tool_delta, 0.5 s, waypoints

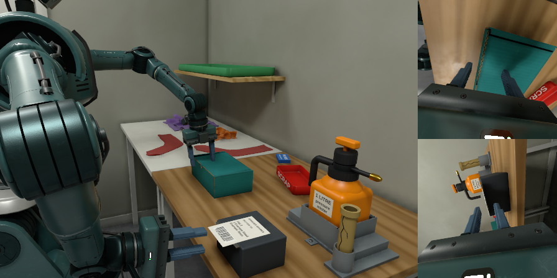R -19 365 516, 91 13 40, -12 99 -5, 29. L -22 360 982, 11 99 4, 92 -12 39, 66. Base. Camera 442, 0 28 96, 100 0 0

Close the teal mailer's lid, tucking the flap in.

R500500500500500500500 L509522466504500500485 B500500500
